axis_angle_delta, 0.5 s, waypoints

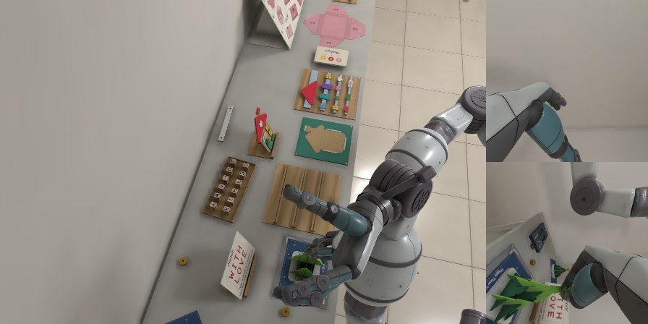R 777 87 160, 71 29 -64, -16 95 25, 0, tips 22 49 152, 25 65 155, 9 56 78. L 785 331 736, 80 46 39, 36 -89 30, 119, tips 21 14 152, 30 -130 154, 6 -130 154. Base. Camera 734 575 1314, 26 -49 -83, -90 -44 -2

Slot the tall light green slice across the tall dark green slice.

right position: 0.0 0.0 -1.4; rotation: 0.01 0.02 -1.00 0.5; thumb: 0.2 1.2 -0.4; index: 0.2 -1.2 -0.4; middle: 0.0 0.0 0.0
left position: 0.0 0.0 0.0; thumb: 0.0 0.0 0.0; index: 0.0 0.0 0.0; middle: 0.0 0.0 0.0
base: 0.0 -0.1 0.0
